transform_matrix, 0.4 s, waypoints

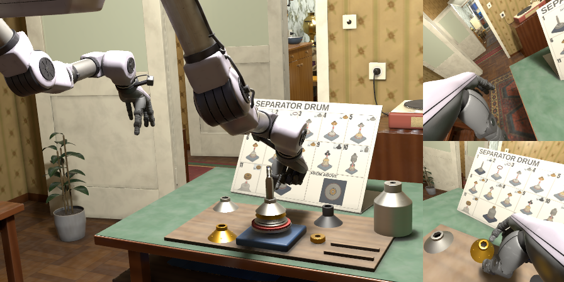R 488 -376 80, 9 37 -92, 95 -30 -3, 23, tips 15 20 124, 23 73 126, 5 44 74, -11 40 66, -27 38 59. L 635 25 224, 0 0 -100, -100 0 0, 96, tips 15 12 123, 26 -105 124, 5 -106 125, -16 -106 122, -40 -102 103. Base. Camera -1055 -567 575, 95 22 -22, 21 -98 -6
right matrix: 0.293 0.952 0.088 0.488 0.877 -0.305 0.371 -0.376 0.380 -0.032 -0.925 0.080; gripper: 0.023; thumb: 0.015 0.020 0.124; index: 0.023 0.073 0.126; middle: 0.005 0.044 0.074; ring: -0.011 0.040 0.066; little: -0.027 0.038 0.059
left matrix: 0.003 -1.000 0.001 0.635 -1.000 -0.003 0.001 0.025 -0.001 -0.001 -1.000 0.224; gripper: 0.096; thumb: 0.015 0.012 0.123; index: 0.026 -0.105 0.124; middle: 0.005 -0.106 0.125; ring: -0.016 -0.106 0.122; little: -0.040 -0.102 0.103
base: 0.000 0.000 0.000

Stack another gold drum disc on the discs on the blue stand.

right matrix: 0.331 0.938 0.107 0.519 0.866 -0.347 0.360 -0.364 0.374 -0.027 -0.927 0.063; ring: -0.012 0.040 0.065; little: -0.027 0.038 0.058
left matrix: 0.002 -1.000 0.000 0.635 -1.000 -0.002 0.000 0.025 0.000 0.000 -1.000 0.224
